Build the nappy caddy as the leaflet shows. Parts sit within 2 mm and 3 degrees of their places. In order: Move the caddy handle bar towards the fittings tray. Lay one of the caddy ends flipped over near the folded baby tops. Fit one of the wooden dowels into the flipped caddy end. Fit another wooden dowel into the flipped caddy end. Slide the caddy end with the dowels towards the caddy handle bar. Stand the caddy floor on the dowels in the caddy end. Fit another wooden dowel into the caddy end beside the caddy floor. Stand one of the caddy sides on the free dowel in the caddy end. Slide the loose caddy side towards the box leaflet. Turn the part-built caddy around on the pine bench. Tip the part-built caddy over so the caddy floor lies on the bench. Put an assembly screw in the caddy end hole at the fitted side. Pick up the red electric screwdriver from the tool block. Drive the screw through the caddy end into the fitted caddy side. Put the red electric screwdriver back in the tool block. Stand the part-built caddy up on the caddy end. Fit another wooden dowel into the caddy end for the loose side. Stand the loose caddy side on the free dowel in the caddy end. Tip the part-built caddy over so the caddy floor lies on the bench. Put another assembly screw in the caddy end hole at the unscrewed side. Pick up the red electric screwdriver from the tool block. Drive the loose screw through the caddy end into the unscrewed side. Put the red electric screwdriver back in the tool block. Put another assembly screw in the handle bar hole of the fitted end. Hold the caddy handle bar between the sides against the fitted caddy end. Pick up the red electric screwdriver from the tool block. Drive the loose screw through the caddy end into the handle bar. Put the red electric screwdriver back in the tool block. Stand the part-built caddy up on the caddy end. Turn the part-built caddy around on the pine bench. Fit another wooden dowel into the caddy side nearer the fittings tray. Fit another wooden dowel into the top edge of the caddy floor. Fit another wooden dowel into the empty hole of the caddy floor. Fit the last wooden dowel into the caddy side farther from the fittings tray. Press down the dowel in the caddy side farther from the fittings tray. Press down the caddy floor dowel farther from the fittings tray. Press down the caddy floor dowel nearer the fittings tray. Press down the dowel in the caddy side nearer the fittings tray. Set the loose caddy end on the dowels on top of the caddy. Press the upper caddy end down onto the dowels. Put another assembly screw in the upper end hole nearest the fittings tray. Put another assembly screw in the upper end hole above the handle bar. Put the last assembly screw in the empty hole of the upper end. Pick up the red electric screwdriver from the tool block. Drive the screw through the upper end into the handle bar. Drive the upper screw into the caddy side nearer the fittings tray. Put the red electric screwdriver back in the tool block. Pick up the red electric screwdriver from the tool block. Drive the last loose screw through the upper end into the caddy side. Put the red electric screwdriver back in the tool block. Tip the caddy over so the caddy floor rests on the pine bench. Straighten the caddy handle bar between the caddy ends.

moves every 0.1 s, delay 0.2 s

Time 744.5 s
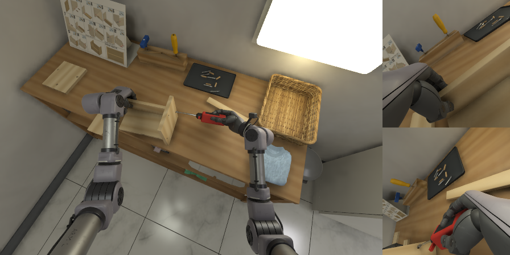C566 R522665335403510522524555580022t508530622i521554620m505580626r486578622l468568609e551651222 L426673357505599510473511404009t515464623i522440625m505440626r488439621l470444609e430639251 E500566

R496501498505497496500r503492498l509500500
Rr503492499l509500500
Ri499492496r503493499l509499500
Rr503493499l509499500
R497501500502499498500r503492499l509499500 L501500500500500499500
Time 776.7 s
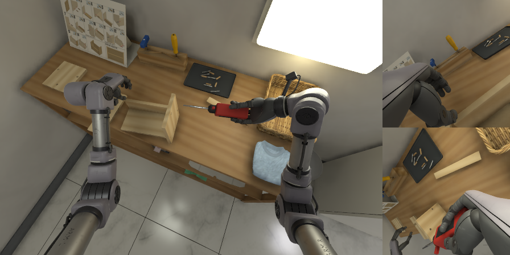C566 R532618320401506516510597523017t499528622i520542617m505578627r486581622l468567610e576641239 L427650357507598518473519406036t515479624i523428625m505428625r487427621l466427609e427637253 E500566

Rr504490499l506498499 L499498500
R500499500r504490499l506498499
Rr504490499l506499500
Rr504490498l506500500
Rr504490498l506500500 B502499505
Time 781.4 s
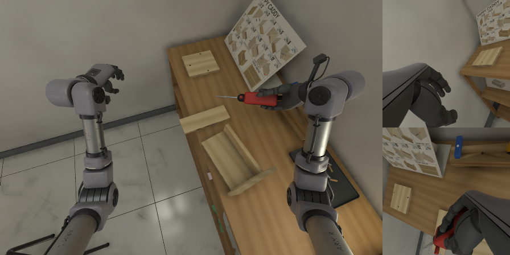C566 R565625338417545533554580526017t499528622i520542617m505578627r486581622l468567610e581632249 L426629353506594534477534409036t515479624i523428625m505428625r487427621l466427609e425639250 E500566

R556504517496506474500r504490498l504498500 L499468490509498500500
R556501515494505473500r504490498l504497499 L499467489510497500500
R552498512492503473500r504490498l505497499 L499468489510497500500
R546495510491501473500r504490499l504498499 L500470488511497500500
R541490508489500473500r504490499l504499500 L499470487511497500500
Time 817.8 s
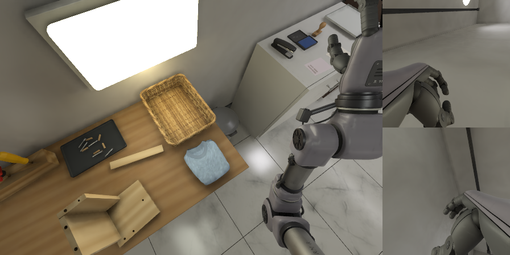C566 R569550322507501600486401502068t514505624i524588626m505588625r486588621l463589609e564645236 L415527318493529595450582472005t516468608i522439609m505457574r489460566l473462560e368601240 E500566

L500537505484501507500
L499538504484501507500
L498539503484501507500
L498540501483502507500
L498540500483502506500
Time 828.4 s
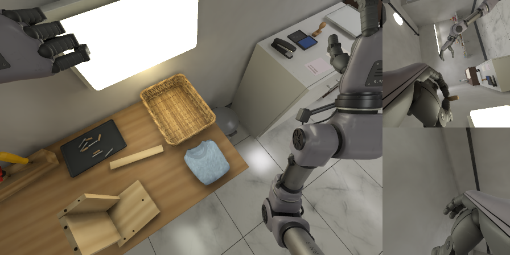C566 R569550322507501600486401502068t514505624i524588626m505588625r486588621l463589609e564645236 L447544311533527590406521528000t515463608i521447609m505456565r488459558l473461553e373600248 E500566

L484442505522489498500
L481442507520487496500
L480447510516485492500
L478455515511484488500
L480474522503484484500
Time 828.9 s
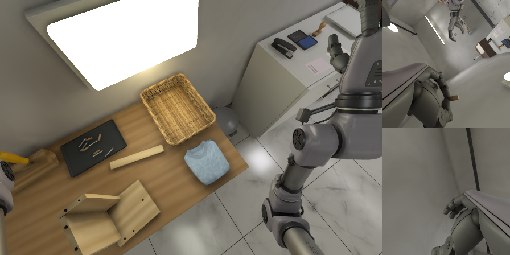C566 R569550322507501600486401502068t514505624i524588626m505588625r486588621l463589609e564645236 L439512314515489598403516517000t515463608i521447610m505456565r488459558l473461553e385595265 E500566

L483494529495484480500
L491519533487487478500
L498537534482491477500
L503550531479494478500
L507557527477495479500
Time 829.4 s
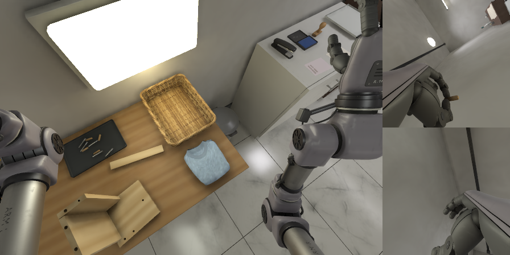C566 R569550322508501600486401502068t514505624i524588626m505588625r485588621l463589609e564645236 L430507327488495599411544491000t515463608i521447610m505456565r488459558l473461553e412599278 E500566

L510561522477496480500
L511561518478497481500
L512561513478497482500
L513561508479497482500
L514562504479497482500
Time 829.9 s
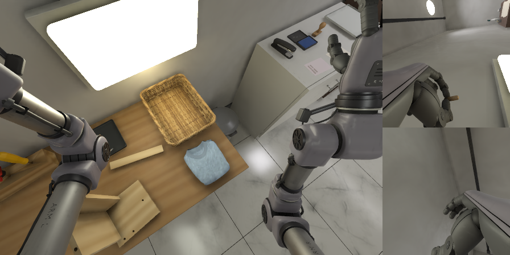C566 R569550322507501600486401502068t514505624i524588626m505588625r486588621l463589609e564645236 L435538338487537592431563465000t515463608i521447610m505456565r488459558l473461553e432614276 E500566

L513560500480497483500
L513557497480497484500
L511549495483497486500
L509539495486497489500
L507528496490498492500
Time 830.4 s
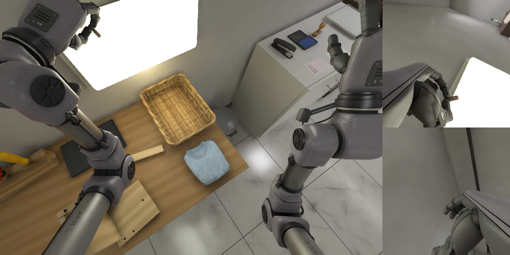C566 R569550322507501600486401502068t514505624i524588626m505588625r486588621l463589609e564645236 L442569338499569572453563438000t515463608i521447610m505456565r488459558l473461553e444626266 E500566

L504514498494499496500
hold
hold
hold
B499499501
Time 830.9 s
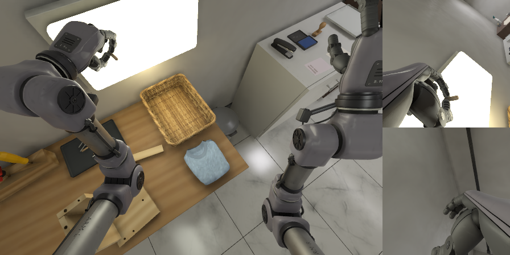C566 R569550322507501600486401502068t514505624i524588626m505588625r485588621l463589609e564645236 L445579336504578563461559429000t515463608i521447610m505456565r488459558l473461553e447629263 E500566

B498495506
Lt502496498m500499500r500499499l500499499 B495486515
B492476527
B489465539
B487456550
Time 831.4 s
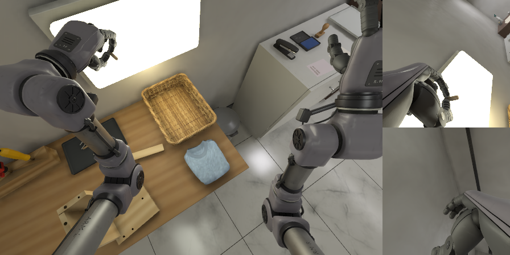C566 R569550322507501600486401502068t514505624i524588626m505588625r486588621l463589609e564645236 L444579337504578563460559430000t516463608i521447610m505456565r488458557l472461552e447629263 E500566

B485447559
B483441565
B482436571
B481433575
B481432576
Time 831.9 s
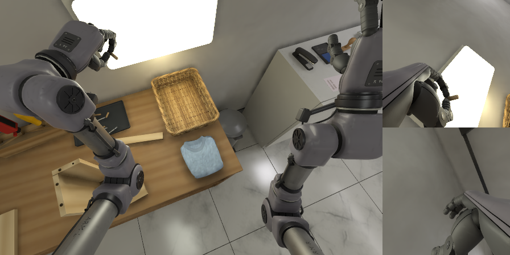C566 R569550322508501600486401502068t514505624i524588626m505588625r486588621l463589609e564645237 L444579337504578563460559430000t516463608i521447610m505456565r488458557l472461552e447629263 E500566

B481430578
L501500500500499500500 B481433575
B482435573
L500500500 B483441567
B485447560
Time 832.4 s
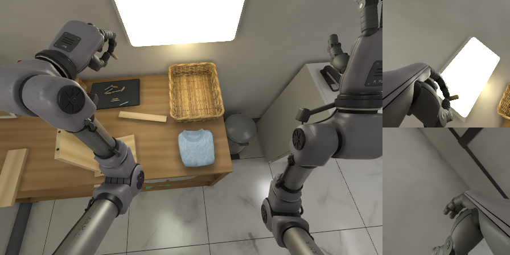C566 R569550322508501600486401502068t514505624i524588626m505588625r485588621l463589609e564645237 L445579336504578563461559429000t516463608i521447610m505456565r488458557l472461552e447629263 E500566

B487455550
B489464541
B491473531
B494483519
B498493508
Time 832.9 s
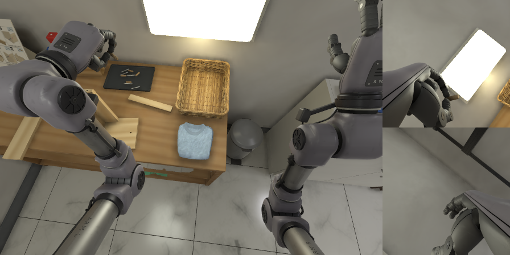C566 R569550322507501600486401502068t514505624i524588626m505588625r486588621l463589609e564645237 L445579336504578563461559429000t516463608i521447610m505456565r488458557l472461552e447629263 E500566

hold
hold
hold
hold
Lt502497499i500505497
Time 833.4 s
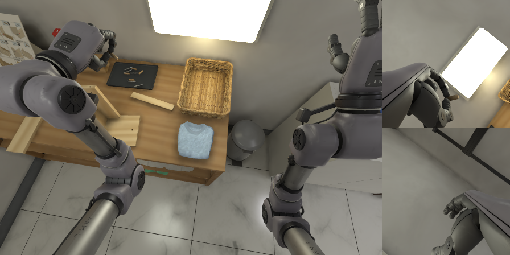C566 R569550322507501600486401502068t514505624i524588626m505588625r486588621l463589609e564645236 L444579336504578563461559429000t516463608i521447610m505456565r488458557l472461552e448629263 E500566

hold
hold
L498502499500499501500
L490513494499497505500
L480526489499494509500
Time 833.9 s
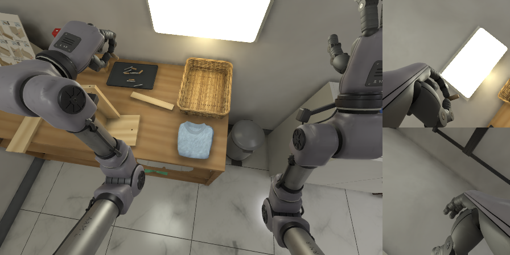C566 R569550322507501600486401502068t514505624i524588626m505588625r486588621l463589609e564645236 L444580336503578563461559429000t517463608i521447610m505456565r488458557l472461552e448629263 E500566

L472539484498490513500
L467546482498488515500
L467551482498488515500
L466553482498488515500
L467555482498489515500
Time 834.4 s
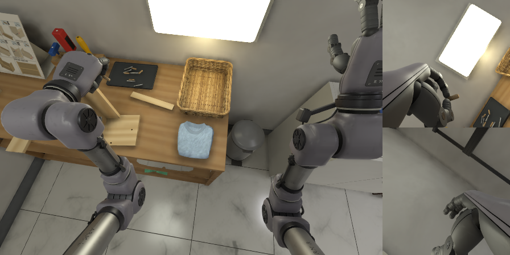C566 R569550322507501600486401502068t514505624i524588626m505588625r485588621l463589609e564645236 L429599329476577560462549422000t517463608i521447610m505456565r488458557l472461552e446642247 E500566

L468556483498489515500
L470555484498489514500
L471557485498489514500t500496498
L471558485498490514500
L472558485498490513500
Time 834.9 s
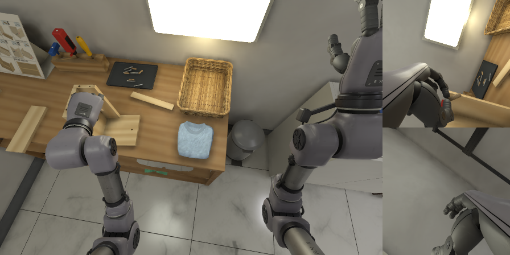C566 R569550322507501600486401502068t514505624i524588626m505588625r485588621l463589609e564645236 L412627320447569550467537413000t517464609i521447609m505456565r488458557l472461552e441653217 E500566

L473557486499491512500
L475555487499492511500
L479548489499493510500t500498499i500502499r500500501l500500501
L484538492499494508500m500500501r500500502
L489528495500496506500m500500502r500501502l500501502
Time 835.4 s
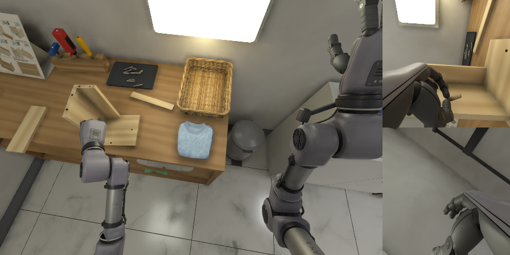C566 R569550322507501600486401502068t514505624i524588626m505588625r486588621l463589609e564645237 L398655313427557539474529408000t516464609i521447609m505456565r488458557l472461552e432653195 E500566

L493519496500498504500t500497499r500501502
L496510498500499502500m500501502l500501502
L498503499
hold
L500500500
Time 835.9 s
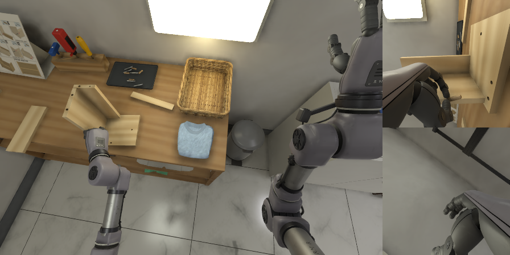C566 R569550322507501600486401502068t514505624i524588626m505588625r486588621l463589609e564645236 L394663311422552536476527407000t515464609i521447609m505456567r488459559l473462554e428653192 E500566

hold
L500502500502499504500
L499504500504499509500
L500506500506500513500
L500507501508500515500
L500508501508500517500
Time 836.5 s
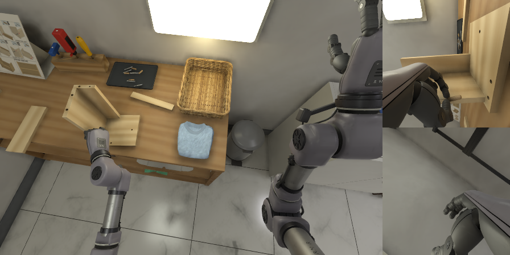C566 R569550322507501600486401502068t514505624i524588626m505588625r485588621l463589609e564645236 L394664311418545536474529408000t515463609i521447609m505457567r488459559l473462555e426652191 E500566

L499509501508501516500
L499511501507501515500
L500514501506501512500
L501517500504500508500
L501518499
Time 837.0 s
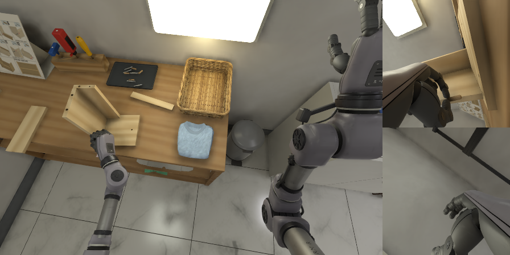C566 R569550322507501600486401502068t514505624i524588626m505588625r486588621l463589609e564645236 L393668312410515541466533412000t515463609i521447609m505457567r488459559l473462555e420651192 E500566

L501512499t501497498
L501504500500501500500
Li500501499r500500501
hold
L500501500
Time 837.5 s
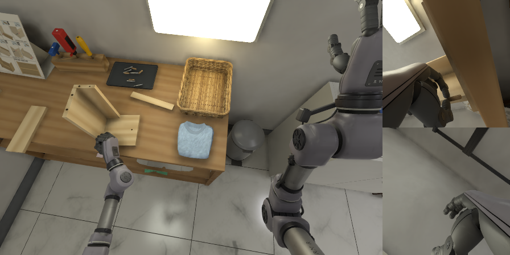C566 R569550322507501600486401502068t514505624i524588626m505588625r486588621l463589609e564645236 L394673312410509542463534413000t515464608i521447609m505457567r488459560l473462555e420651193 E500566

L499504500
L499507500
L499507500
L500505500
L500503500
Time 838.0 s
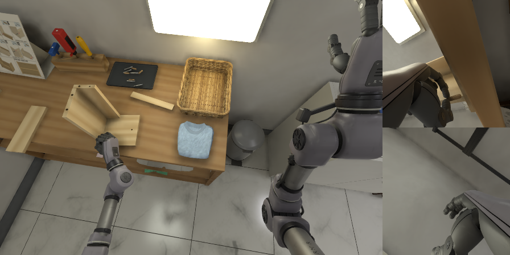C566 R569550322507501600486401502068t514505624i524588626m505588625r486588621l463589609e564645236 L393675312410509542463533413000t516463608i521447609m505457567r488459560l473462555e420651194 E500566

L499501501
L498501501
L498500502
hold
L499500501
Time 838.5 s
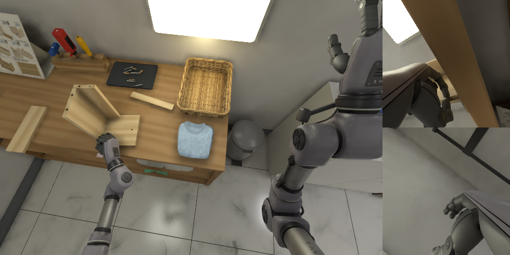C566 R569550322507501600486401502068t514505624i524588626m505588625r486588621l463589609e564645236 L393676312410510542463533413000t516463608i521447609m505457567r488459560l473462555e420652195 E500566

L500501500
hold
L501502499
hold
L501501499
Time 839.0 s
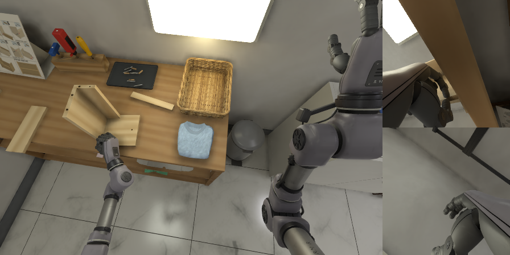C566 R569550322507501600486401502068t514505624i524588626m505588625r486588621l463589609e564645236 L393676312410510542463534413000t515463608i521447609m505457567r488459560l473462555e420652195 E500566

hold
hold
hold
L501497499
L501494499
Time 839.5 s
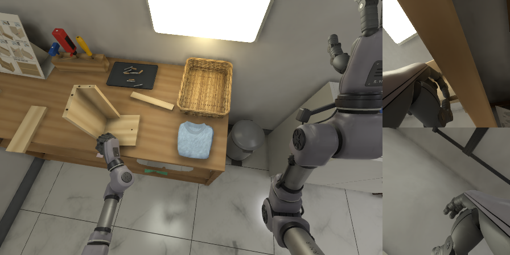C566 R569550322507501600486401502068t514505624i524588626m505588625r486588621l463589609e564645236 L393677312410510542463533413000t515463608i521446609m505457567r488459560l473462555e420652195 E500566

L501493499
L500493500
hold
hold
hold
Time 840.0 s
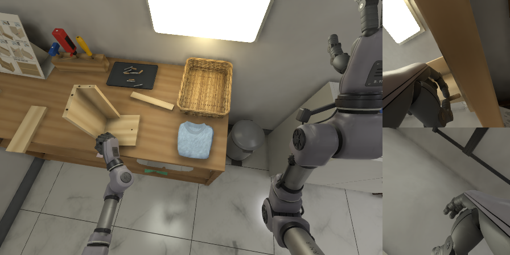C566 R569550322507501600486401502068t514505624i524588626m505588625r485588621l463589609e564645236 L393674312410510542463534413000t516463608i521446609m505457567r488459560l473462555e420651194 E500566

hold
L501504499496500503500
L502507498492500505500
L502507498493500504500
L501504499
L500503501
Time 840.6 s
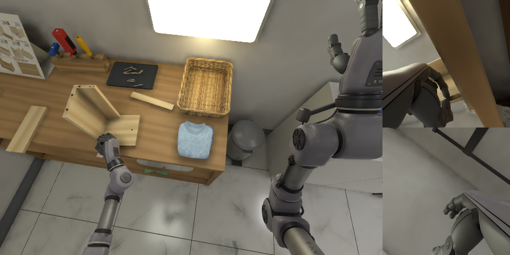C566 R569550322507501600486401502068t514505624i524588626m505588625r486588621l463589609e564645236 L394676311409508541462525411000t516463608i521446609m505457567r488459560l473462555e420652193 E500566

L499501502
L499501502
L498500501
L498500501
L499500501
